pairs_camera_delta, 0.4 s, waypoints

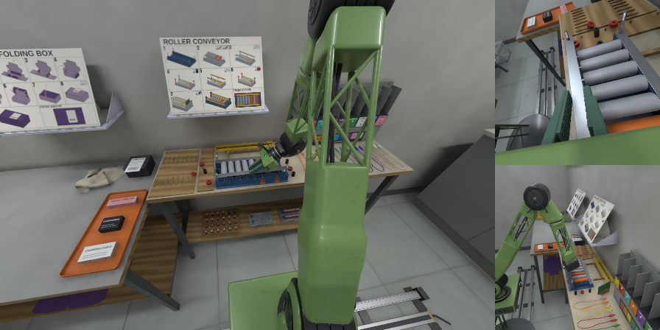R 8 31 799, -78 54 32, -14 -65 75, 21. Base. Camera 627, 0 -75 -66

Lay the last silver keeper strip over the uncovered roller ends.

position x=+1 y=+3 z=+1 rotation rx=+0.0 ry=+0.0 rz=+0.0 grip=-9 | base forward=+0 left=+0 turn_left=+0.0
